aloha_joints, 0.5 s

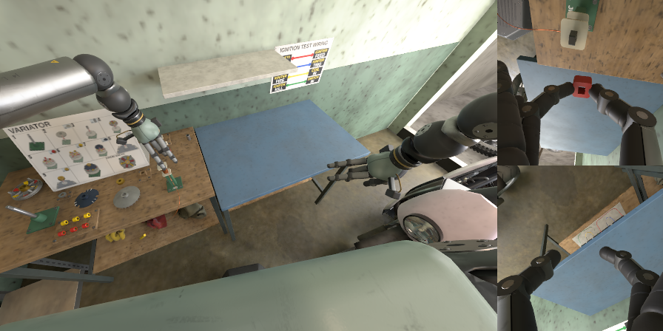R joints 14 126 -31 138 -42 9 62, 349 -420 1051, 21 9 -97, 35 92 16, 46, tips 0 -32 145, 23 103 129, 0 31 147, -23 103 129. L joints 103 38 -108 78 -73 21 -31, 623 231 1032, 1 -22 -98, 96 28 -5, 16, tips 0 19 144, 23 -87 142, 0 -14 147, -23 -78 145. Torso joints 797. Base. Head -10 53. Camera 128 -14 1516, 59 -11 -80, -18 -98 0
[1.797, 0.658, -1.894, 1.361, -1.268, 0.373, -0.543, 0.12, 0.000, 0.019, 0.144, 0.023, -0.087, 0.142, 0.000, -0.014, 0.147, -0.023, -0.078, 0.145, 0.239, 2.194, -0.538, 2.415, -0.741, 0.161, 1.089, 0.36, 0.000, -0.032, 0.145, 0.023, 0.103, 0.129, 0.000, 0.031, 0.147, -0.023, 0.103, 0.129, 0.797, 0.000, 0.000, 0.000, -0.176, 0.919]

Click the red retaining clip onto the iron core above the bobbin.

[1.866, 0.763, -1.996, 1.467, -1.230, 0.414, -0.623, 0.01, 0.000, 0.003, 0.138, 0.023, -0.088, 0.140, 0.000, 0.013, 0.133, -0.023, -0.077, 0.145, 0.234, 2.190, -0.536, 2.412, -0.741, 0.158, 1.089, 0.36, 0.000, -0.033, 0.145, 0.023, 0.103, 0.129, 0.000, 0.031, 0.147, -0.023, 0.103, 0.129, 0.798, 0.000, 0.000, 0.000, -0.176, 0.919]
